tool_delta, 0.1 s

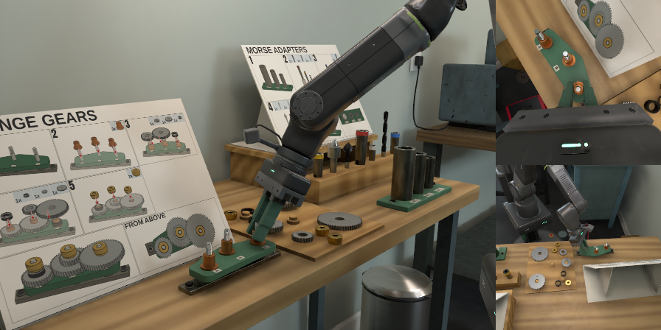R 17 319 833, -44 89 -15, -33 0 94, 18. Camera 365, 0 23 97, 100 0 0

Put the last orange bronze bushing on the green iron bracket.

R499500502500500500489
